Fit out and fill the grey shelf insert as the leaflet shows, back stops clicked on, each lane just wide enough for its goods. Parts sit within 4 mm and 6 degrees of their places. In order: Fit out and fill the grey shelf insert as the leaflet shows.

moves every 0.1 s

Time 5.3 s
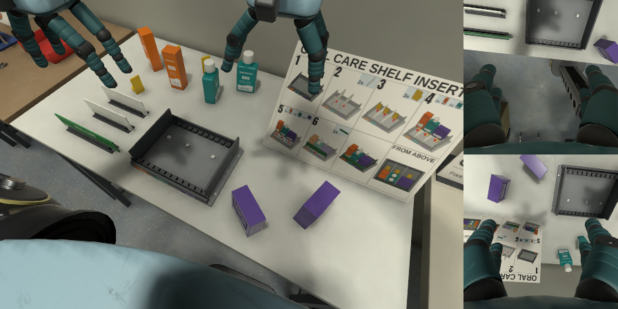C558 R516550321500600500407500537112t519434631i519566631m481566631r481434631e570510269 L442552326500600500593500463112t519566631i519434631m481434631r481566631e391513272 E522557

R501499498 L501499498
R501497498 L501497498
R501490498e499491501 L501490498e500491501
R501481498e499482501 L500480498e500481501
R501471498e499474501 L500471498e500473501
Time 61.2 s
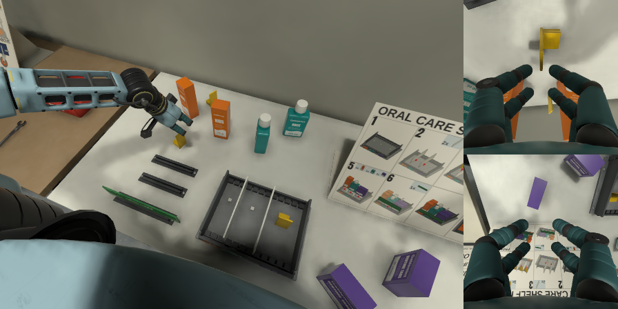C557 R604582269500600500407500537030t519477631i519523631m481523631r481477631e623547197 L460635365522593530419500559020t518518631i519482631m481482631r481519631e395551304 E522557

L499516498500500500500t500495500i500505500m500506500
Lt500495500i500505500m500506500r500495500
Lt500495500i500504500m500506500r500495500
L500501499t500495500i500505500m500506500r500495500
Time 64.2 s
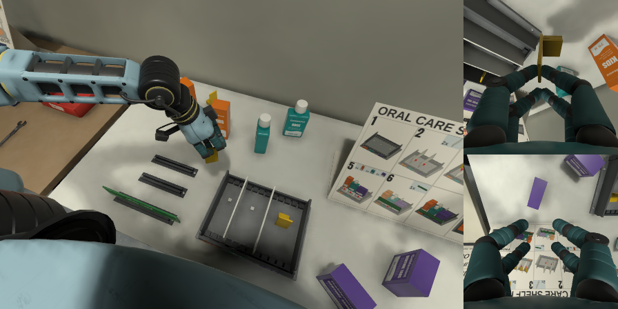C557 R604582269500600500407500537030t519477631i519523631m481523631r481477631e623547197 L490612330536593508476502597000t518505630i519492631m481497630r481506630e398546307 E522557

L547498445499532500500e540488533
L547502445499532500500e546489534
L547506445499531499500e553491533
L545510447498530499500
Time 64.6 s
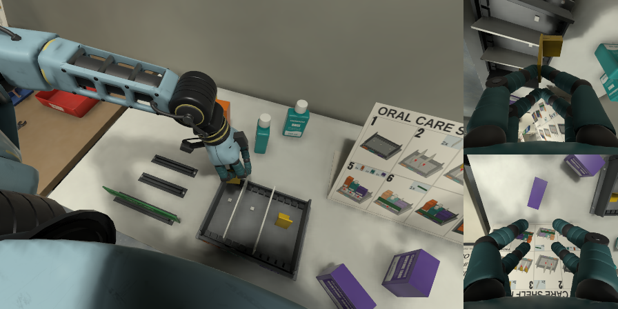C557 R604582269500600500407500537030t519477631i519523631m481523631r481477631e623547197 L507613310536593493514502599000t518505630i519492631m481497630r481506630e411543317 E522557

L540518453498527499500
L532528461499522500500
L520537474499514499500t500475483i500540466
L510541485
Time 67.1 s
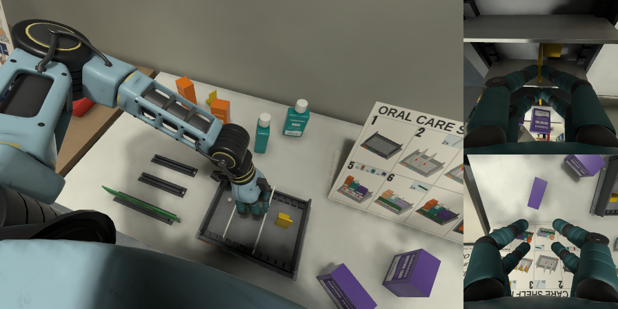C557 R604582269500600500407500537030t519477631i519523631m481523631r481477631e623547197 L517636298532593480539506592000t518505630i519492631m481497630r481506630e432552326 E522557

L499509499
L499511500
Lt500476485
Lt500474482i500539468
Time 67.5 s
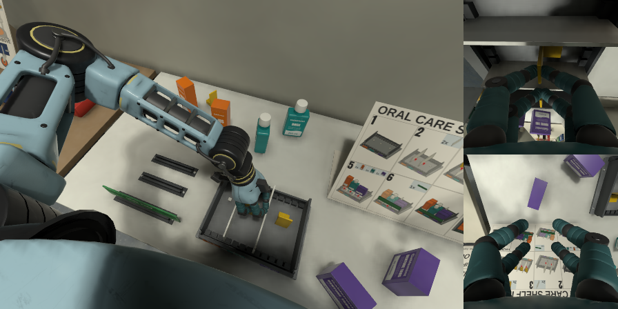C557 R604582269500600500407500537030t519477631i519523631m481523631r481477631e623547198 L517637299532593481539505592000t518505629i519492630m481497630r481506630e433553327 E522557

L499509500
L499508500
L499505500
L499501499
L499498499
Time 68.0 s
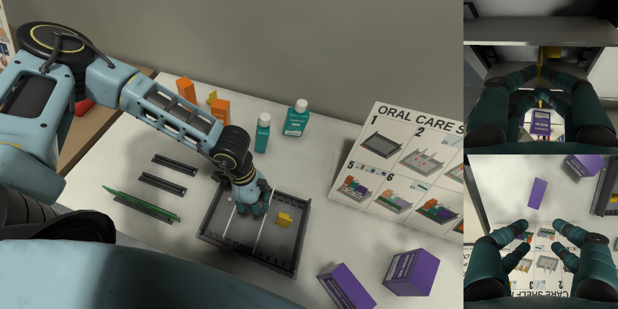C557 R604582269500600500407500537030t519477631i519523631m481523631r481477631e623547198 L517637299532593481539506592000t518505629i519491630m481497630r481506630e433553326 E522557

L499496499
L499496499
L499496499500500500500
hold
hold
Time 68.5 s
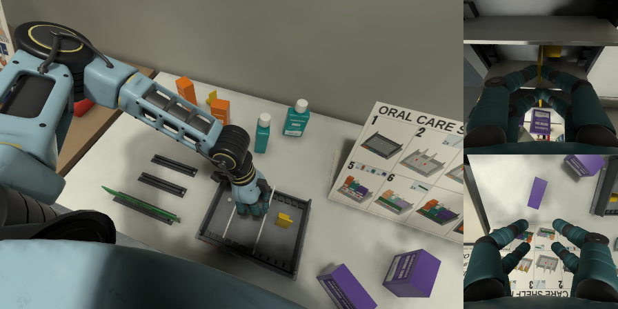C558 R604582268500600500407500537030t519477631i519523631m481523631r481477631e623547197 L517637298532593480539506592000t518505629i519491630m481497630r481506630e432553326 E522557

hold
Lt500489494i500526484m500524482r500477485
Lt500518502i500493499m500493500r500510501
Lt500517501
Lt500516500m500491500r500511501
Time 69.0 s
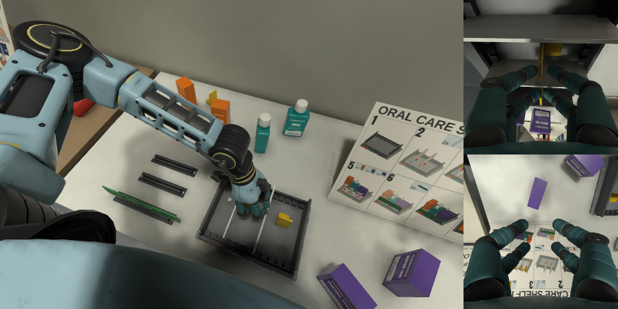C557 R604582269500600500407500537030t519477631i519523631m481523631r481477631e623547197 L517636298532593481539506592016t518519630i519487629m481493630r481513631e432552326 E522557

Lt500512500i500492499m500490501r500509501
Lt500502501i500493501m500489501
Lt500498501i500496502
Lt500495501r500501500
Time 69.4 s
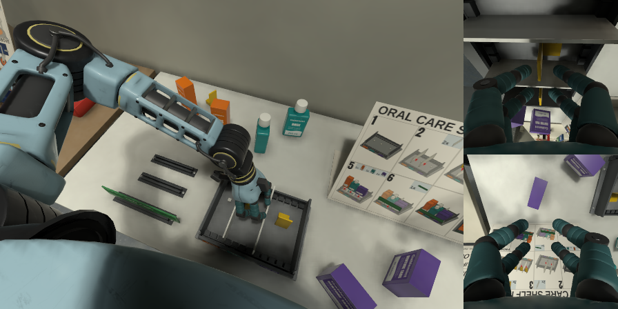C557 R604582269500600500407500537030t519477631i519523631m481523631r481477631e623547197 L517636298532593480539506592026t518523631i519480630m481482631r481520631e432552326 E522557

Lt500496500
hold
hold
L498491500
L497482503500502500500
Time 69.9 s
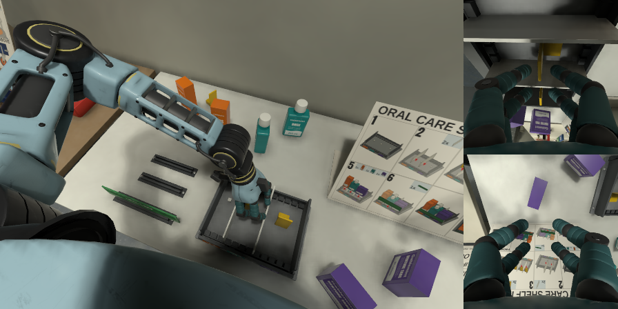C557 R604582269500600500407500537030t519477631i519523631m481523631r481477631e623547197 L517636298532593480539506592024t518520631i519480631m481480631r481520631e432552326 E522557

L493468512500510500500
L489460522500520499500
L484461534501530499500
L480467541500538499500
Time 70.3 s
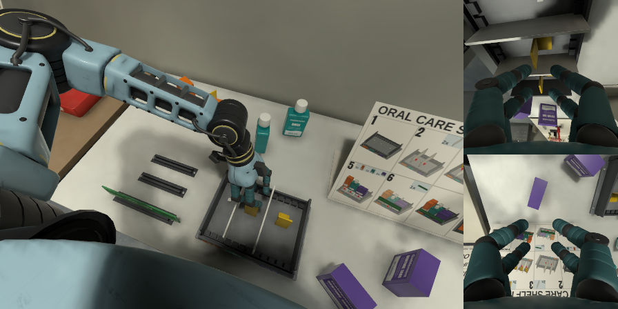C557 R604582269500600500407500537030t519477631i519523631m481523631r481477631e623547197 L514625304528593476554505584023t518520631i519480631m481480631r481520631e427547325 E522557

L478473546500542499500
L477476549500544499500
L477477550500545499500
L477478549500545499500e514494504
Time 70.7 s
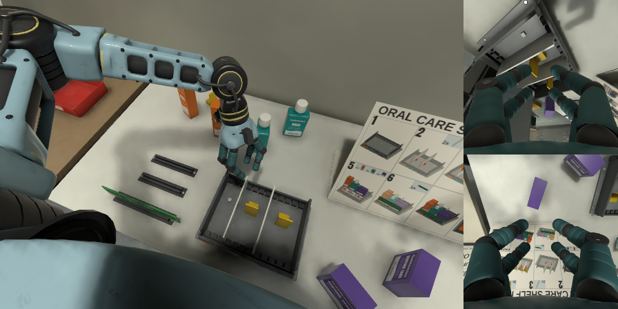C557 R604582269500600500407500537030t519477631i519523631m481523631r481477631e623547197 L508618317517593467583504556023t518520631i519480631m481480631r481520631e426546324 E522557

L477478549500545499500
L477478548500544499500
L479480544500541499500
L481483539500536499500
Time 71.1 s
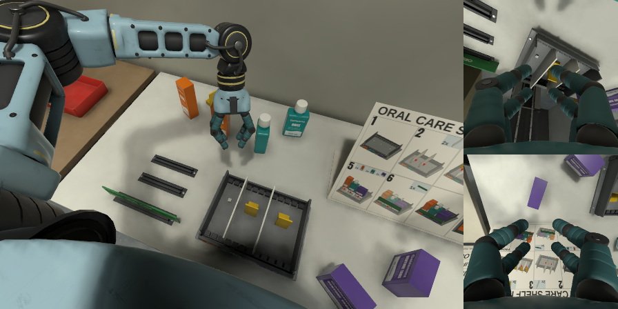C557 R604582269500600500407500537030t519477631i519523631m481523631r481477631e623547197 L500610335500593462600502505023t518520631i519480631m481480631r481520631e431545325 E522557

L485487530500528499500
L489490521500520500500
L492494512501512500500
hold
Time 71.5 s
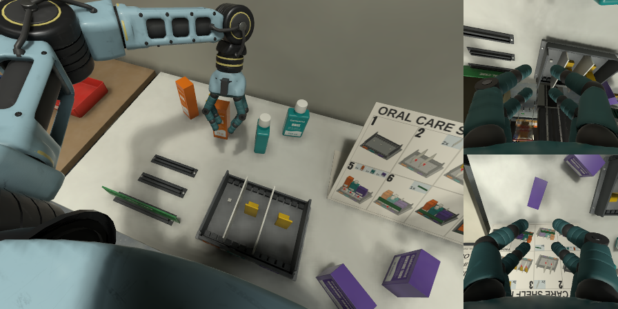C557 R604582268500600500407500537030t519477631i519523631m481523631r481477631e622547197 L496606343491592463598501479023t518520631i519480631m481480631r481520631e435544326 E522557

hold
hold
hold
hold
B503502500
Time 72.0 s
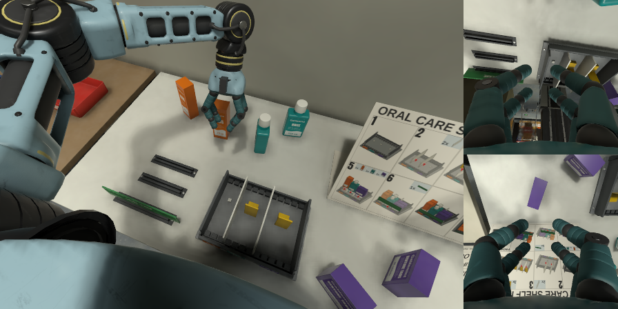C557 R604582268500600500407500537030t519477631i519523631m481523631r481477631e623547197 L495606344490593464597502477023t518520631i519480631m481480631r481520631e435544326 E522557

B511506500
B522513500
B534519500
L498503505499500500500 B543525501
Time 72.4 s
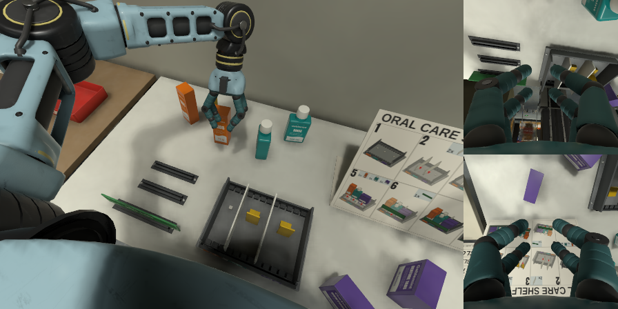C557 R604582270500600501407500537030t519477631i519523631m481523631r481477631e622547200 L495606345490593465597502477023t518520631i519480631m481480631r481520631e435544329 E522557

B548528501
B549529500
B547527500
B542524500
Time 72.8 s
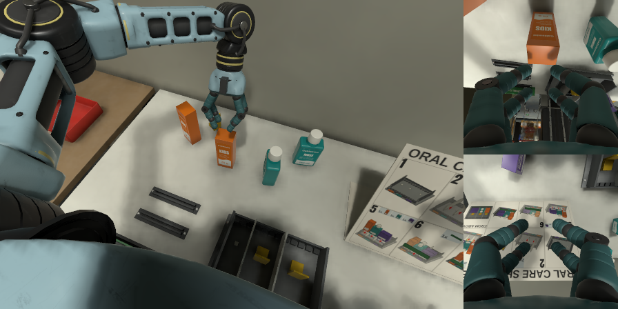C558 R604582268500600500407500537030t519477631i519523631m481523631r481477631e623547195 L496607343490592463597502477023t518520631i519480631m481480631r481520631e435544325 E522557

B534520501
B524514500
B511507500
hold
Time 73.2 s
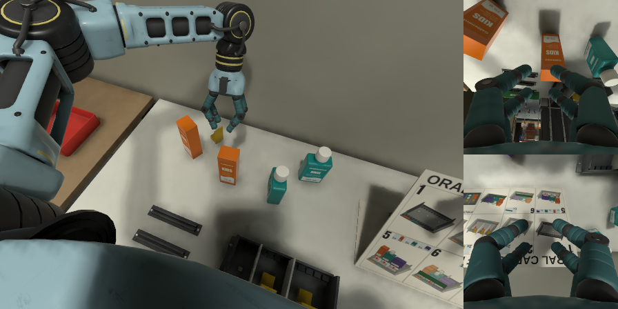C558 R604582267500600500407500537030t519477631i519523631m481523631r481477631e623547194 L495607343490592463597502477023t518520631i519480631m481480631r481520631e435544324 E522557

hold
hold
hold
hold
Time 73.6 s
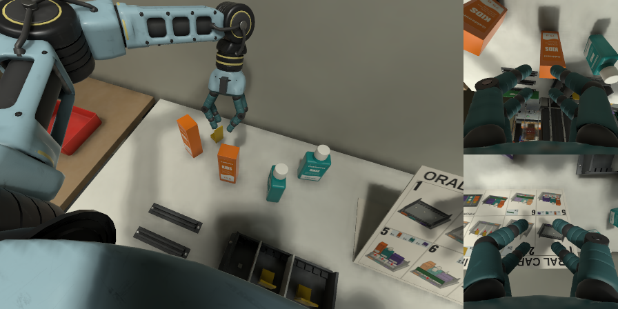C557 R604582269500600501407500537030t519477631i519523631m481523631r481477631e622547198 L495606344490593464597502477023t518520631i519480631m481480631r481520631e435544327 E522557

hold
hold
hold
hold
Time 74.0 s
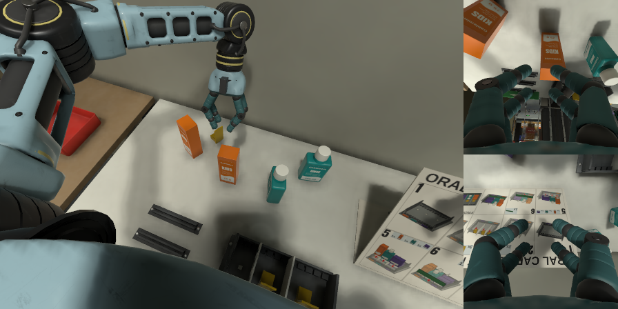C558 R604582268500600500407500537030t519477631i519523631m481523631r481477631e623547196 L495606344490593464597502477023t518520631i519480631m481480631r481520631e435544326 E522557

hold
hold
L494493500500502500500t500497500i500503500m500503500r500497500
L488484500500504500500t500494498i500509497m500510497r500490497
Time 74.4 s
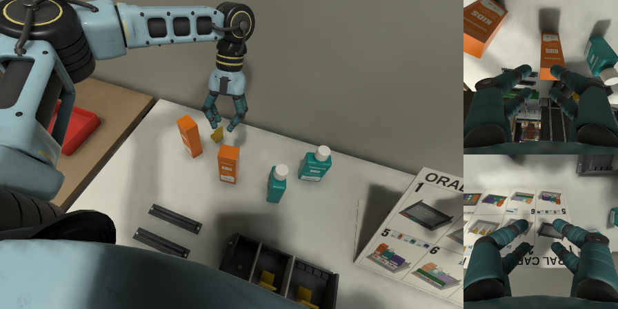C558 R604582268500600500407500537030t519477631i519523631m481523631r481477631e622547197 L495606344489593464597502476022t518519631i519481631m481481631r481519631e435544326 E522557

L480470502500508500500t500497500i500503500m500503500r500497500
L476458504500511499500t500492498i500512496m500513496r500487496
L474446508500514499500t500502501i500498501m500499501r500501501
L476439512500516500500t500502501m500497501r500503501e497473494
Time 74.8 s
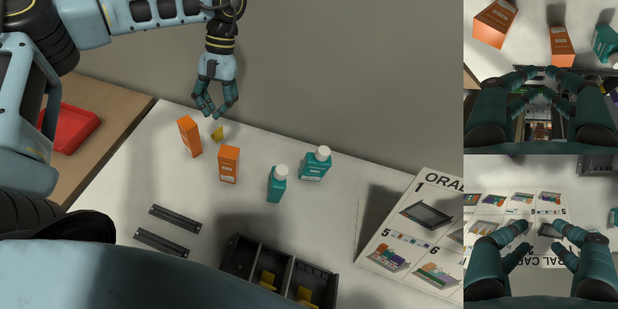C557 R604582268500600500407500537030t519477631i519523631m481523631r481477631e623547197 L489595345487593465594501466007t518513630i519489629m481490629r481510629e430540325 E522557

L481434516499518500500i500494502e508462493
L487432519499519500500e518456492
L495431522499519500500e530458493
L500432524500519500500e541454489
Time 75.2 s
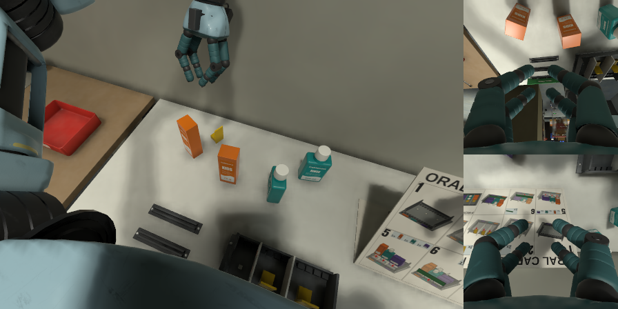C557 R604582269500600500407500537030t519477631i519523631m481523631r481477631e623547197 L484574351481593468586500448017t518516631i519484631m481484631r481516631e434527322 E522557

L504435525500518501500m500499500r500501500e554450482
L505438525500517501500e568448474
L506452524501516500500e568463476
L506471522502515499500e555484484
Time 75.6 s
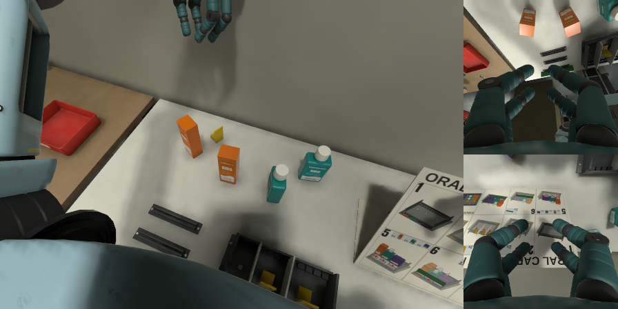C557 R604582268500600500407500537030t519477631i519523631m481523631r481477631e623547197 L485555360474592470574499433017t518517631i519484631m481484631r481516631e452512316 E522557

L504499517503511499500e529501496
L501525510502507500500e506510506
L499543505e489515511
L498551501e482518514
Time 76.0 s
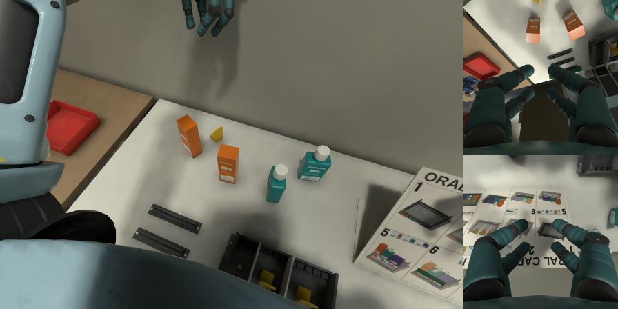C557 R604582269500600500407500537030t519477631i519523631m481523631r481477631e622547197 L486559364472592474567500426017t518517631i519484631m481483631r481517631e457513316 E522557

L498552499e482520514
L499552498e484523514
L499552498e487525514
L499553499
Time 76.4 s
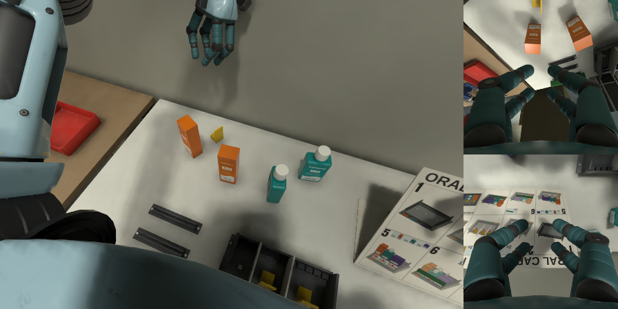C557 R604582268500600500407500537030t519477631i519523631m481523631r481477631e622547197 L486576364471592474567500426017t518517631i519484631m481483631r481517631e452520320 E522557

L499553499
L499553499e496527511
L499553499e497528510
L499553499
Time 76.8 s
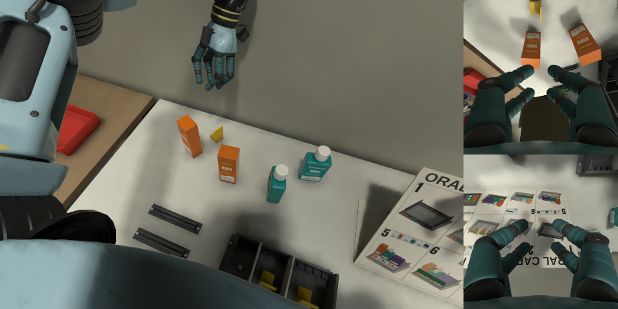C557 R604582268500600500407500537030t519477631i519523631m481523631r481477631e622547196 L487593364472592474567500426017t518517631i519484631m481483631r481517631e450528324 E522557

L498553499e499530508
L498553499e500532507
L499552499
L499552499
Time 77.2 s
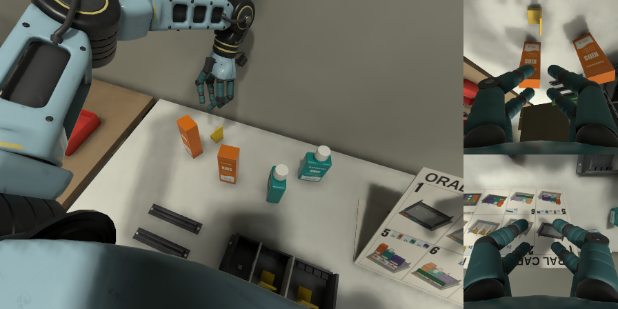C557 R604582268500600500407500537030t519477631i519523631m481523631r481477631e622547196 L486610364472592474567500426017t518517631i519484631m481483631r481517631e450538326 E522557

L499550499
L499548499e506532502
L499540499
L498532499
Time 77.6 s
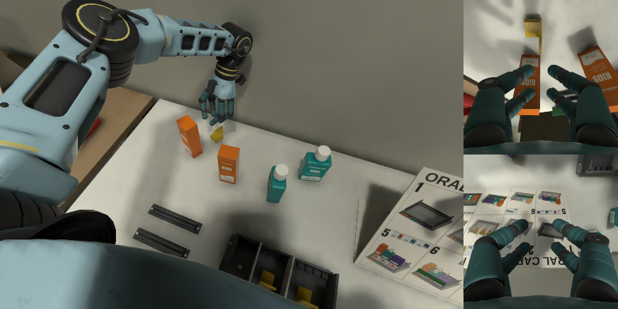C557 R604582268500600500407500537030t519477631i519523631m481523631r481477631e622547196 L486626364472592474567500426017t518517631i519484631m481483631r481517631e452547327 E522557

L498520499
hold
hold
hold
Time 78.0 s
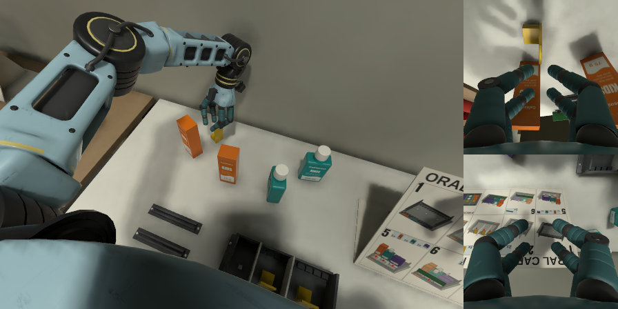C557 R604582268500600500407500537030t519477631i519523631m481523631r481477631e622547197 L486631364472593475567500426017t518517631i519484631m481483631r481517631e452550327 E522557

hold
L498504500502501498500
L497509500503502496500
L496516500503502496500
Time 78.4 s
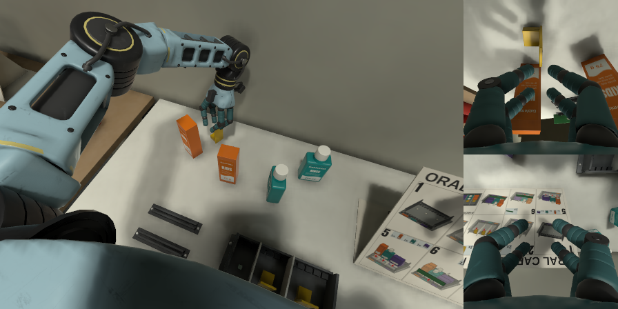C557 R604582268500600500407500537030t519477631i519523631m481523631r481477631e622547197 L486633365474594477566500425017t518517631i519484631m481483631r481517631e451550327 E522557

L496520500502502497500
L498520499
L499517499
hold
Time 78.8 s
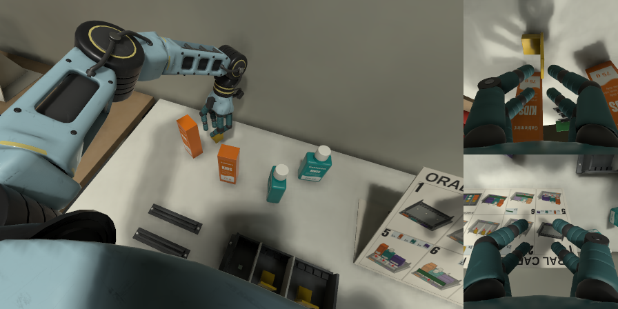C558 R604582268500600500407500537030t519477631i519523631m481523631r481477631e622547197 L486639365475594478565500424017t518517631i519484631m481483631r481517631e451553327 E522557

L499505499
hold
hold
hold
Lt500495500i500504500m500505500r500495500
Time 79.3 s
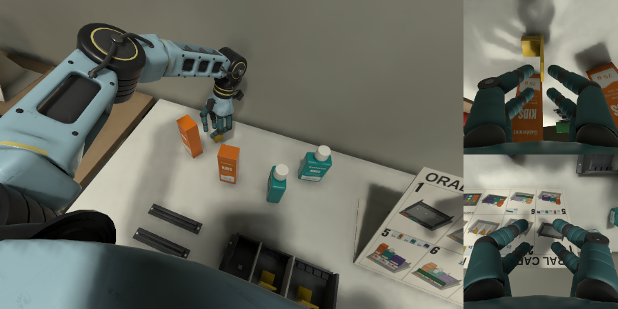C557 R604582268500600500407500537030t519477631i519523631m481523631r481477631e622547197 L486640365475594478565500424017t518516631i519484631m481483631r481517631e451554327 E522557

hold
Lt500495500i500504500
Lt500495500i500504500m500505500r500495500
Lt500495500i500504500m500505500r500495500
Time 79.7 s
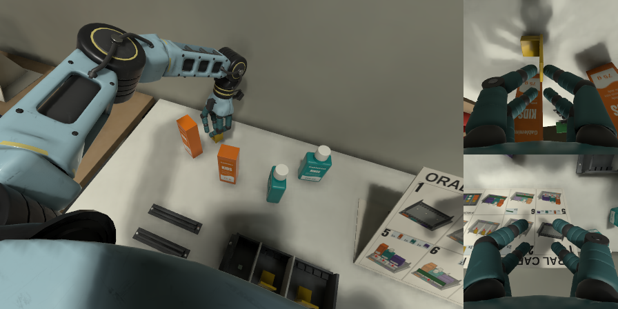C557 R604582268500600500407500537030t519477631i519523631m481523631r481477631e622547197 L486640365475594478565500424006t518510631i519488631m481489631r481511631e451554327 E522557

Lt500495500i500504500m500505500
Lt500495500i500504500m500505500r500495500
Lt500499500i500501500m500501500r500499500
Lt500489494i500518491m500516491r500484491
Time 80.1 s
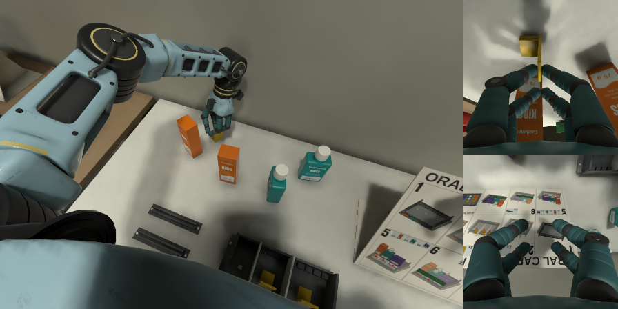C557 R604582268500600500407500537030t519477631i519523631m481523631r481477631e622547197 L486640365475594478565500424002t518507632i519489632m481493631r481507631e451554327 E522557

Lt500479486i500533478m500530479r500470479
Lt500472479i500541466m500538467r500462467
Lt500474482i500540468m500537469r500463469
hold
hold
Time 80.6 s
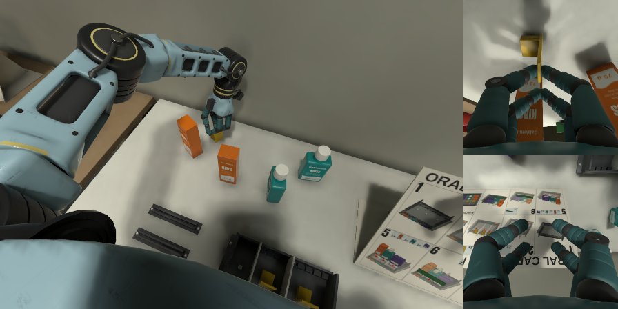C557 R604582268500600500407500537030t519477631i519523631m481523631r481477631e622547197 L486640365475594478565500424000t518505630i519491630m481495629r481505629e451554327 E522557

L499491499
L500481497
L506467492500503500500
L513456484500507500500
